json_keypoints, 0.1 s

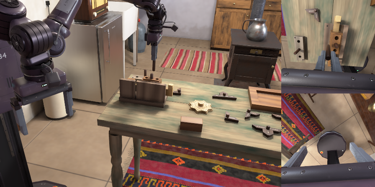R 443 27 284, 0 0 -100, 0 -100 0, 110. L 212 664 220, 0 1 -100, 50 -86 -1, 12. Base. Camera 989 -182 660, -62 61 -49, 69 72 1
{"right": {"points": [443.3, 27.8, 403.7, 443.1, 92.5, 283.6, 443.1, -37.5, 283.9]}, "left": {"points": [211.9, 663.8, 340.3, 219.9, 650.4, 220.2, 203.6, 678.5, 220.3]}, "base": [0.0, 0.0, 0.000]}

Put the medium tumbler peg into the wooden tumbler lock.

{"right": {"points": [443.2, 27.8, 403.7, 443.1, 92.5, 283.5, 443.1, -37.5, 283.9]}, "left": {"points": [240.5, 652.9, 350.7, 245.8, 644.7, 230.7, 235.7, 662.0, 230.7]}}
